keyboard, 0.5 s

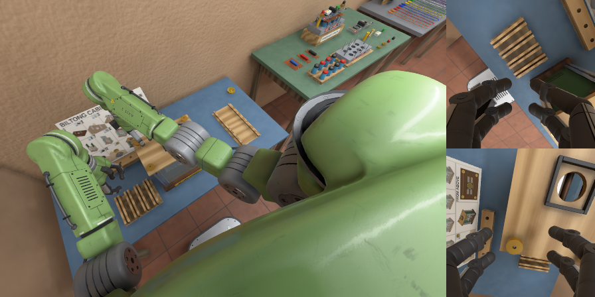R -348 615 394, 0 100 0, 75 0 -66, 72, tips 19 -44 147, 18 44 146, -18 44 147, -18 -44 147. L -390 615 192, 0 100 0, 1 0 100, 23, tips 18 19 147, 18 -19 146, -18 -19 146, -18 19 147. Base. Camera 1669, 0 88 47, 100 0 0

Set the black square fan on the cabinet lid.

R> d15 r2 w7 e46 L> x1
